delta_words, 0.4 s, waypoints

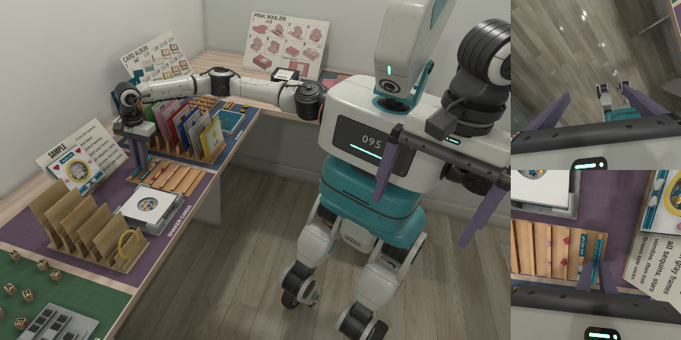R -357 731 935, 0 100 0, -95 0 31, 15. L 278 385 388, 0 100 0, -76 0 65, 128. Base. Camera 1603, 3 62 78, 100 -4 0

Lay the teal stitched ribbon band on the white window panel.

R up 7 close 3 B500500500
